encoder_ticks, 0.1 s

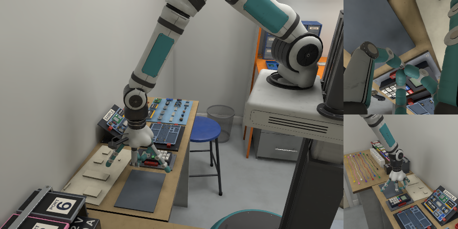R joints -33 45 106 0 28 109, 487 282 47, 0 0 -100, 25 -97 0, 11, tips 0 -13 133, 101 -33 139, 8 11 133, -8 12 133, -106 -34 136. Torso joints 749. Base. Camera 86 924 637, 35 -81 -47, -92 -40 0
1669,2565,3252,2051,2370,3285,11,0,-13,133,101,-33,139,8,11,133,-8,12,133,-106,-34,136,749,0,0,2048

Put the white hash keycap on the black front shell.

1680,2549,3285,2054,2356,3006,0,0,-10,131,101,-33,138,7,10,131,-7,9,131,-105,-34,136,749,0,0,2048
